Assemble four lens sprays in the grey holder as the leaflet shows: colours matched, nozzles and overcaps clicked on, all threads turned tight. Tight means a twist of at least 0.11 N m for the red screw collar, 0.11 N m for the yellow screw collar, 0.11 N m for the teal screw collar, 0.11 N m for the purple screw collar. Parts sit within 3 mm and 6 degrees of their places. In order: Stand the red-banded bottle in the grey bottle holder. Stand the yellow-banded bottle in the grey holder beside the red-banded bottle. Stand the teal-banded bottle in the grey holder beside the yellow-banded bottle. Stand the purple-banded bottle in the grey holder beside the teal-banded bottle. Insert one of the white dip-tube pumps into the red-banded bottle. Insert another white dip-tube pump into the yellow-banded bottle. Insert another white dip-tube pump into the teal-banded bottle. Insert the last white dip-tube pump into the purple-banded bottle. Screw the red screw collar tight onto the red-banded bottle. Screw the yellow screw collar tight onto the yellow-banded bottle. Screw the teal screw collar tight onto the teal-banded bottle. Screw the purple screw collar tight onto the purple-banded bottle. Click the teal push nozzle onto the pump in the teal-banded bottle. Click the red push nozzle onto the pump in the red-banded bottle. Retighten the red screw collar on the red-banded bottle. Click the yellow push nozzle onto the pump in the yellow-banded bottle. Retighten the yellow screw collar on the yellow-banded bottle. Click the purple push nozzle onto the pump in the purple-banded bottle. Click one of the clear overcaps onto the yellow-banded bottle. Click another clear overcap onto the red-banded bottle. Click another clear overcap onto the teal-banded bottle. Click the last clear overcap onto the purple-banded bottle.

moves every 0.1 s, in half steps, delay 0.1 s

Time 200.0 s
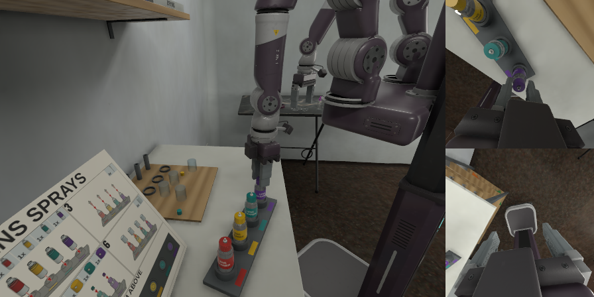C526 R585573495499600500579500561094e621457480 L528597387500600500454500589032e537471390

L502500498500394500500
L502498500500390500500
L502498500500390502500
L502498500500390502500
L502498500502390502500
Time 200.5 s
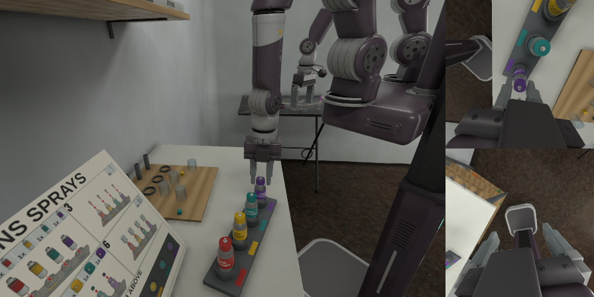C526 R585573495499600500579500561094e621457480 L528597387500600500400500507032e536471389

L502498498502388500500
L502498498500388500500
L502498500500390500500
L502498500500390502500
L502498500500402502500
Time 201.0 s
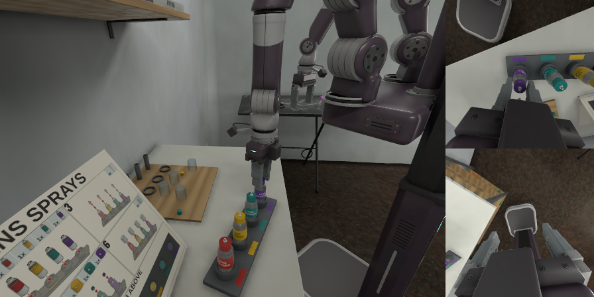C526 R585573495499600500579500561094e621457480 L528597387501600500447500415032e536471389

L504498501500424500483
L502498500500454500500
L502500500500482500500
hold
hold
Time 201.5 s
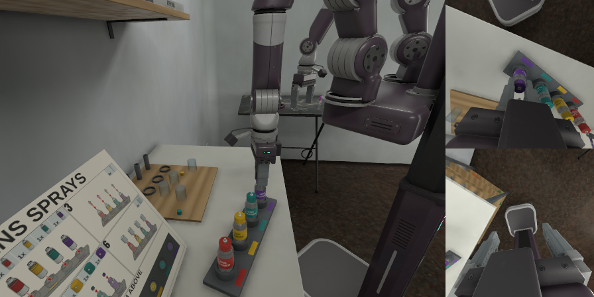C526 R585573495499600500579500561094e621457480 L528597387501600500505500400024e536471389

L502502500500522502500
L502508500500548500500
L502510500500574500500
L502510500500592500500
L502510500500600498500
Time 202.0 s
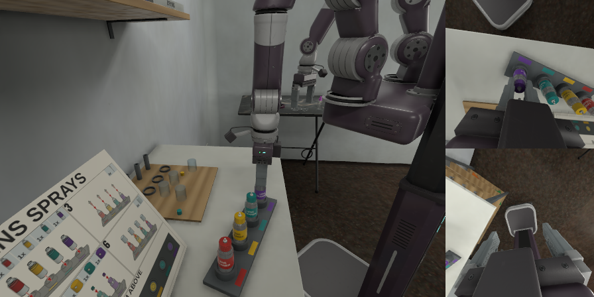C526 R585573495499600500579500561094e621457480 L528597387500600500472500404024e537471389

L502510502500604498500
L502510502500604498500
L502510502500604500500
L502514502500604500500
L502520502498604498500
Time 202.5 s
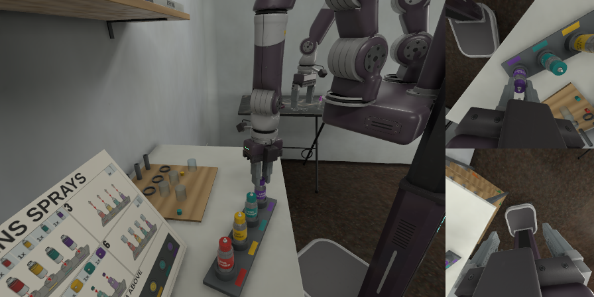C526 R585573495499600500579500561094e621457480 L528598386500600500406500467024e537471389

L503522503498604498500
L503522503500604498500
L503522503501602496500
L505520505499598496500
L505518503498596498500
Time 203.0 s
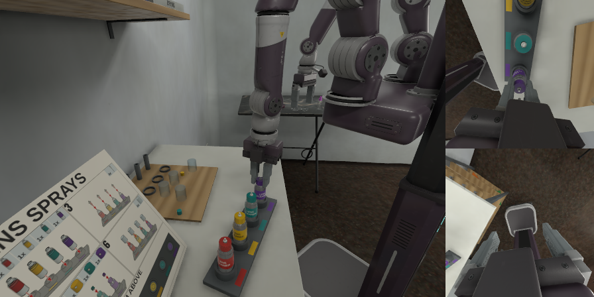C526 R586573495499600500579500561094e621457480 L528598386499600500419499559024e537472389

L505516503498602498500
L505516503498606498500
L505514503500604498500
L505508503500582498500
L506496501501540496500
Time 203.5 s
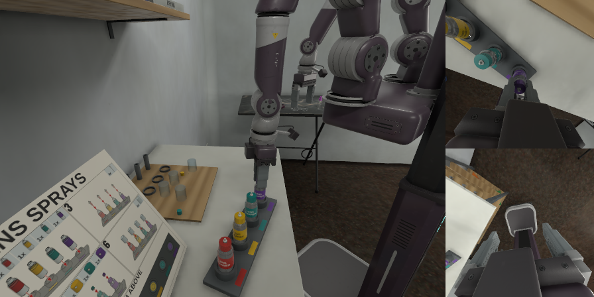C526 R586573495499600500579501561094e621457480 L528599386499600500499500600024e537472390

L506490501500512498500
hold
L505496503500502500500
hold
hold
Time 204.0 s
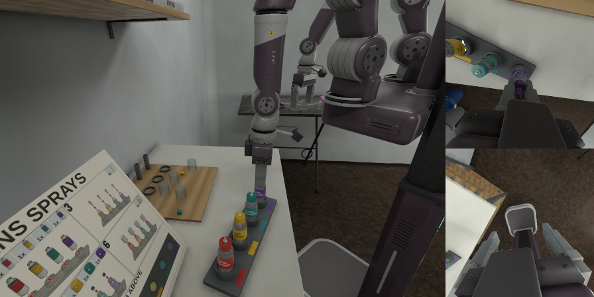C526 R585573495499600500579500561094e621457480 L528598386500600499517501599024e538471390

hold
L506504501
L506508501
hold
L506502501500500498510
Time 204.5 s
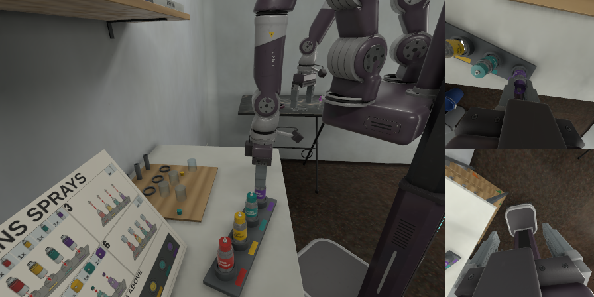C526 R585573495499600500579500561094e621457480 L528598386500600500517500598024e538472390

L506502501500500498508
L502496500
L502474500
L498454500
L480458498501506504500
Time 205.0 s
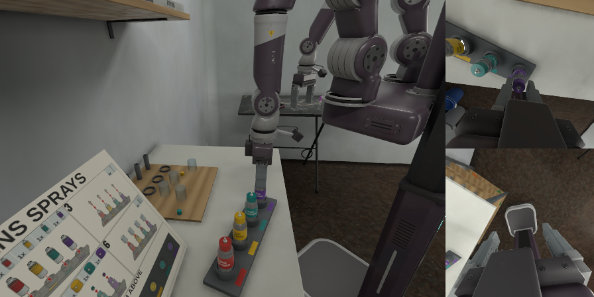C526 R585573495499600500579500561094e621457480 L528596387501600500517500598032e537470390

L462474496501512506500
L452482494503514507500
L439494491504508511500
L421508489505498515500
L409512485506488520500
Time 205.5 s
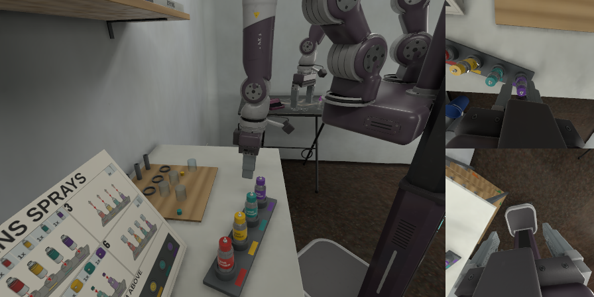C526 R585573495499600500579500561094e621457480 L517590385494600501525500597032e530463387

L406512482505480524495
L404510481503480525500
L404510481503484525500
L403510483503492525500
L403512483503498523500
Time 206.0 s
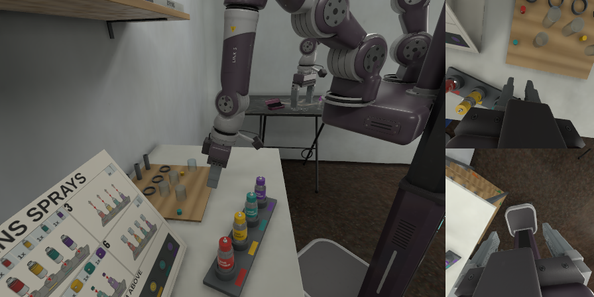C526 R585573495499600500579500561094e621457480 L492594381474597503511500599027e524471385

L409516485502502521500
L419520487501502516500
L441524491499502512500
L464528494
L484518497501500504500
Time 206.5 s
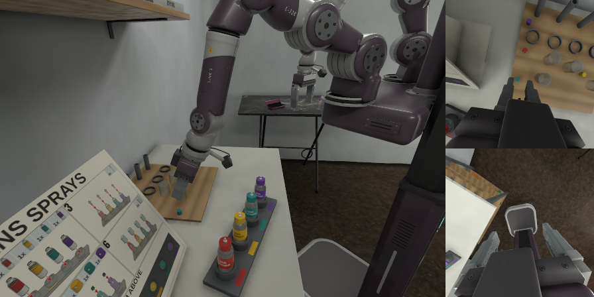C526 R585573495499600500579500561094e621457480 L469601378460592505512500599027e517483383

L497504497
hold
hold
L502512500
L502530500
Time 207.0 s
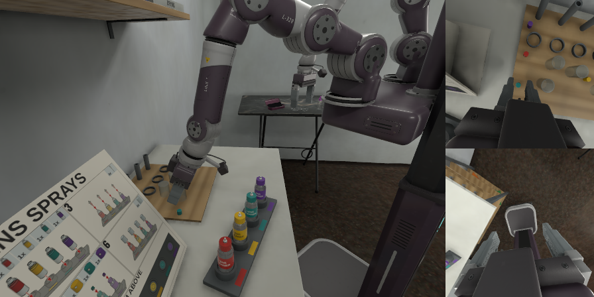C526 R585573495499600500579500561094e621457480 L467604378459591505512499599027e516487382

L502538502498500502500
L502538502
L504532501
L502524498
L502514498
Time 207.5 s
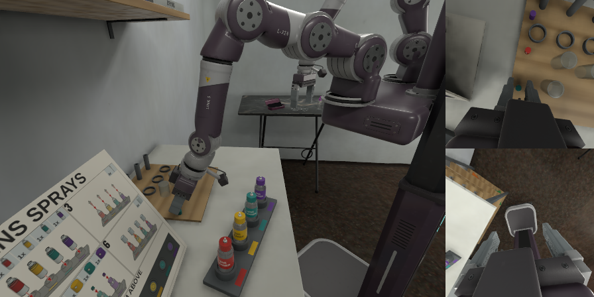C526 R585573495499600500579500561094e621457480 L467613378458591505512500599027e513495382

L502504500
L504500501
hold
hold
L502498500500500500480
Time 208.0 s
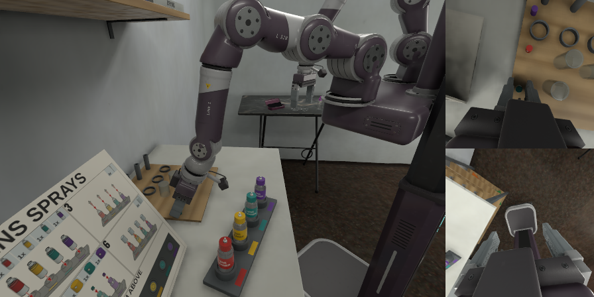C526 R585573495499600500579500561094e621457480 L467616378458591505512500599027e512497382

hold
hold
hold
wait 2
L517472498
L534448493500498500500
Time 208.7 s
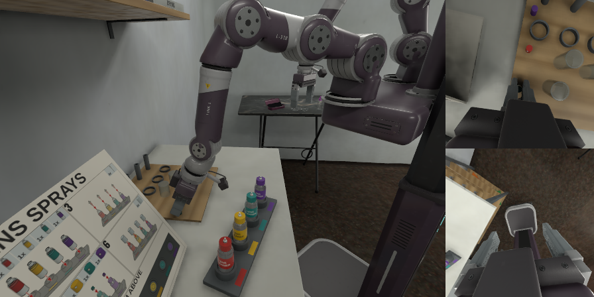C526 R585573495499600500579500561094e621457480 L467616378458591505512500599013e512497382

L559440490500494500500
L583440487500490500500
L596444482500486500500
L598450480500480498500
L590456481500472498500
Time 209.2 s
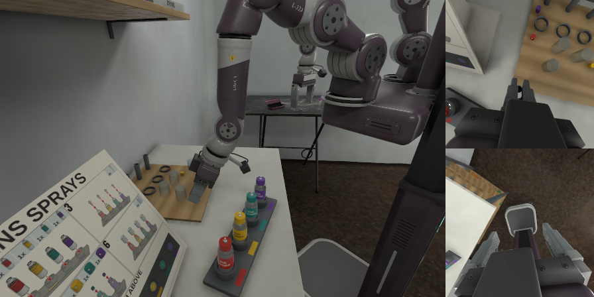C526 R585573495499600500579500561094e621457480 L484601375457590501504500600013e520480379

L581462483500466500500
L575466485500462500500
Re498500500 L568468486500462498500e534468505
L569470484500462498500
L569474484500464500500
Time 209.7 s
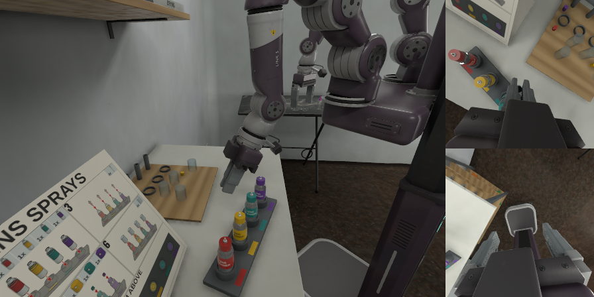C526 R585573495499600500579500561094e621457480 L505591370459590489473500596013e530469377

L558488488500472500500
L545500491498480500500
L524506495498488498500
L508506500
L502504502500500500500
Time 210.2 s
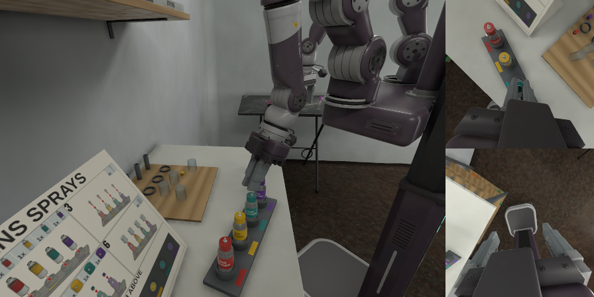C526 R585573495499600500579500561094e621457480 L518588367463591479452500588013e534467376

L502502500
hold
hold
hold
L501500504
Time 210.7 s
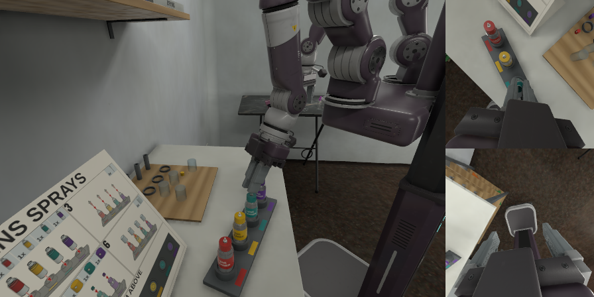C526 R585573495499600500579500561094e621457480 L518589367463591479452500588013e533468375

L499502506
hold
L502500500
L504502501
L504506501
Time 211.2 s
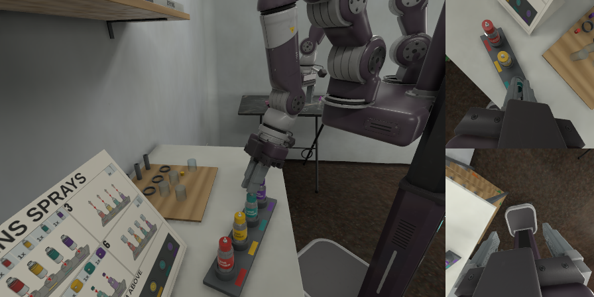C526 R585573495499600500579500561094e621457480 L517590368463591479452500588013e532469376

Re498500500 L502506500e502508500
Re496500499 L502508500e504510501
L502514500
L504520501
L504528501
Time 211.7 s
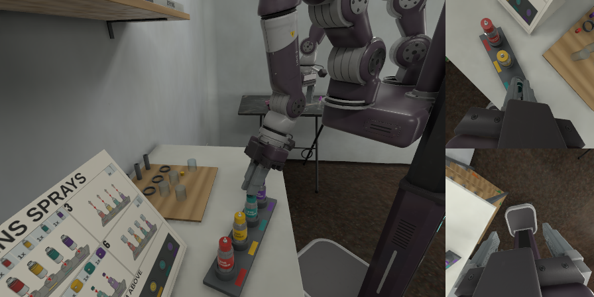C526 R585573495499600500579500561094e621457480 L517592368462590479452500588013e532471376

L502530500
L504528501
L504518501
L502504500
L502490500
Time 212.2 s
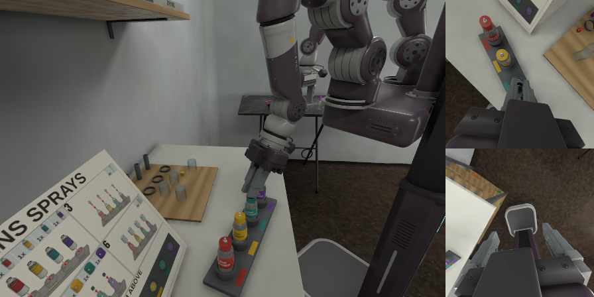C526 R585573495499600500579501561094e620457480 L517593368462590479452500588013e531473375

L502484500
L502484500
hold
hold
hold
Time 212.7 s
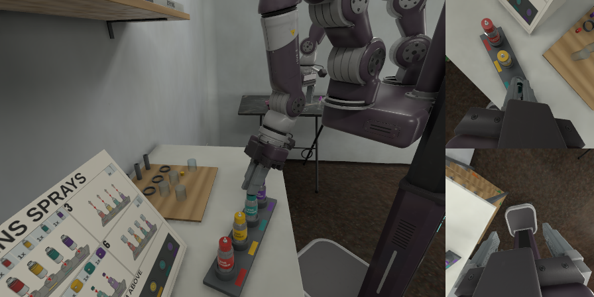C526 R585573495499600500579500561094e621457480 L517591367463591479452500588013e533470376

L502498500
hold
hold
Re489494504 L502504500e488510491
L502510500e484516488
L502510500e491512494
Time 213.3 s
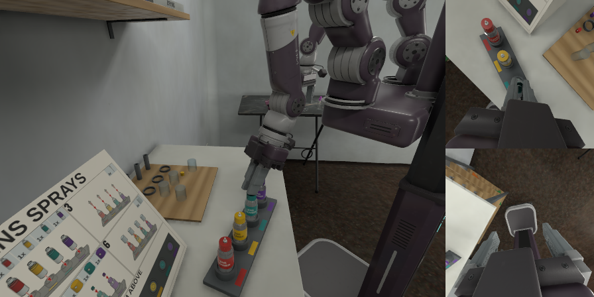C526 R585572495499600500579500561094e620456481 L517591367463591479452500588013e532470376

Re500502498 L502504502500500500510e503504503
L504498501500500500509
L502498500
hold
L500494500
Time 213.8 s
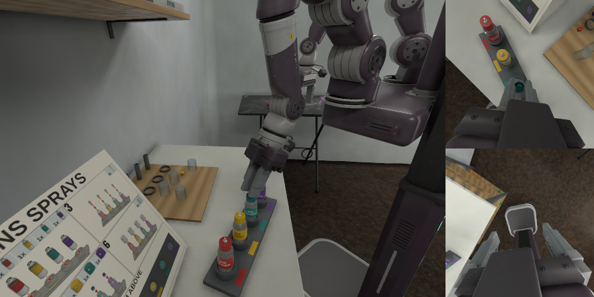C526 R585573495499600500579500561094e619456481 L517593368463591479452500588022e531472375

L496472501500502500500
L485454505500504502500
L450466512499512504500
L415492516499518504500
L400510519499520506500
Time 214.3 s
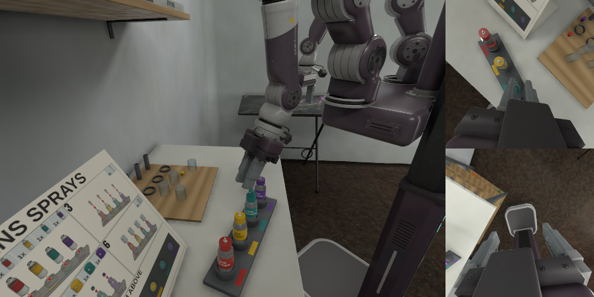C526 R585573495499600500579500561094e619456481 L512586369461590481456500590022e534465380

L395516520498518508500
L397518521498516508500
L399518521498516510505
L400518519497514512500
L400518519498512510500
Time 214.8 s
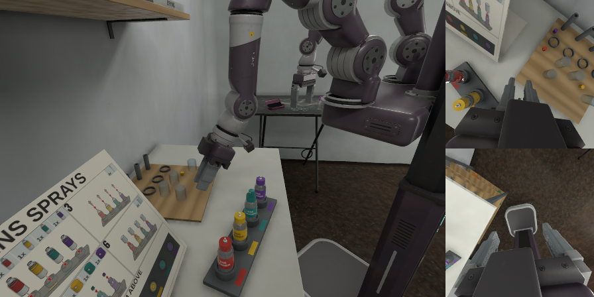C526 R585573495499600500579500561094e619456481 L483591374453587486471500596027e524473387

L400518519498510510500
L400518519498510510500
L404522516498510508500
L413522514498508508500
L438526511
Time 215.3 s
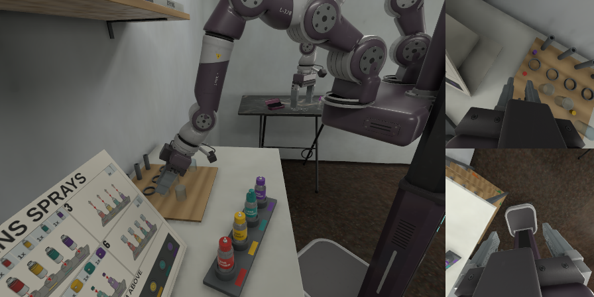C526 R585573495499600500579500561094e619456481 L455597380446583489481500598027e515486391

L464526507501502504500
L485516503
hold
hold
hold
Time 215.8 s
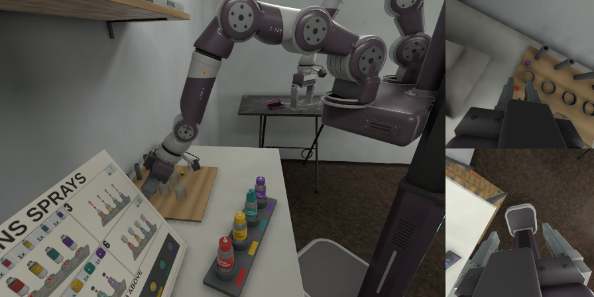C526 R585573495499600500579500561094e620456481 L445603382443582491483500599027e511494393

L504516499
L504532499
L502540498498500500500
L502540498
L502534498500500500500
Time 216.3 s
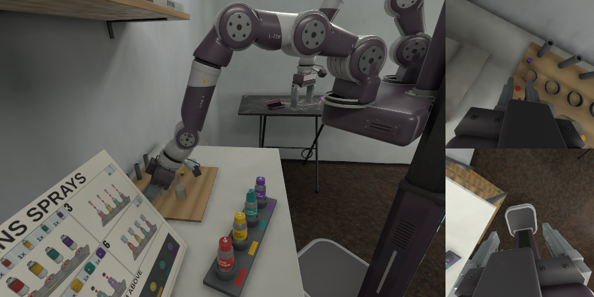C526 R585573495499600500579500561094e619456481 L445609381443582490483500599027e510500392

L504524501
L504512501
L504504501
L502500498
hold
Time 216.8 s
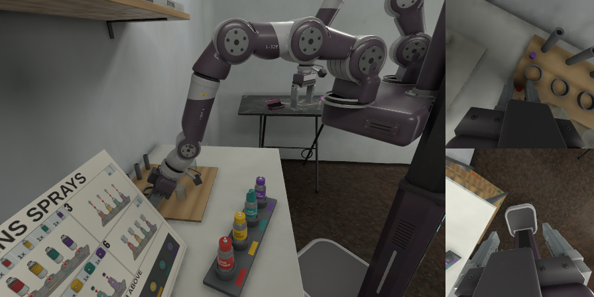C526 R585573495499600500579500561094e620456481 L445615381444582490483500599027e509506392

hold
L502496500500500500480
hold
hold
hold
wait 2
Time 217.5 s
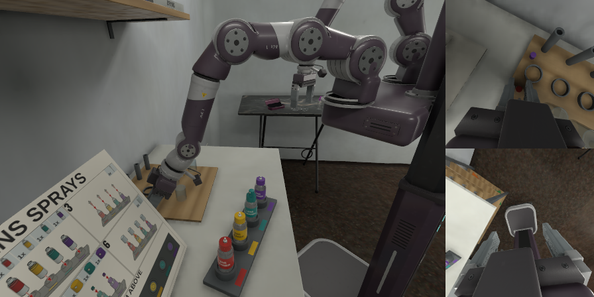C526 R585573495499600500579500561094e619456481 L445615381444582490484500599013e509506392

hold
hold
L514476491500498500500
L529454478500494500500
L554448460500490500500
L573450446500486500500
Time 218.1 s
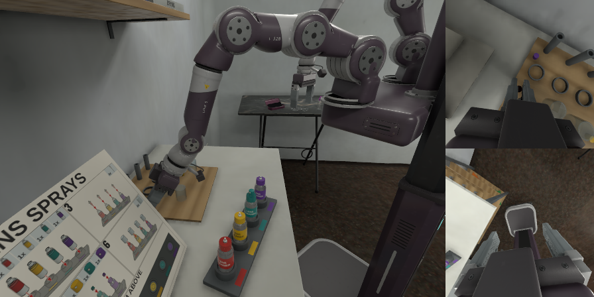C526 R585573495499600500579500561094e619456481 L449609378444582489481500598013e510500391

L586458441500484500500
L591462440500482500500
L591464440500480500500
L591466440498478498500
L591468438498478498500
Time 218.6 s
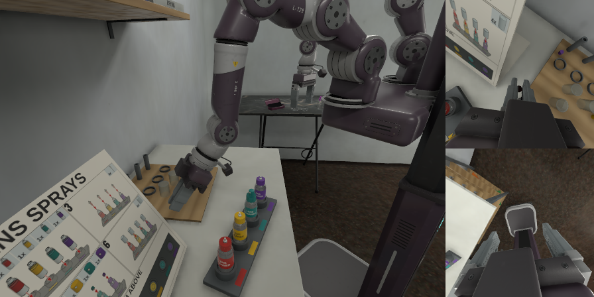C526 R585573495499600500579500561094e619456481 L472599362446582480465499594013e519485381

L588466433500476500500
L583466426500474500500
L578466423498472500500
L568470423498474498500
L555476424500476498500
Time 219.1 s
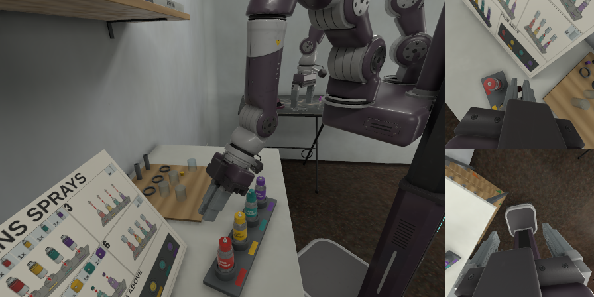C526 R585573495499600500579500561094e619456481 L494590343452582468445500583013e531475370

L540488439500480500500
L525498458498486500500
L513504478
L506504493
L502502500
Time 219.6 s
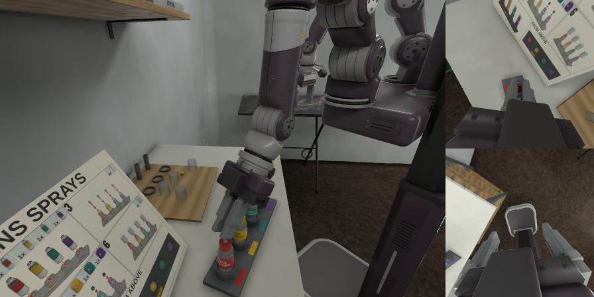C526 R585573495499600500579500561094e619456481 L501589331457582462435500576013e538473363

L502502502
hold
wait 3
L503498503
hold
hold
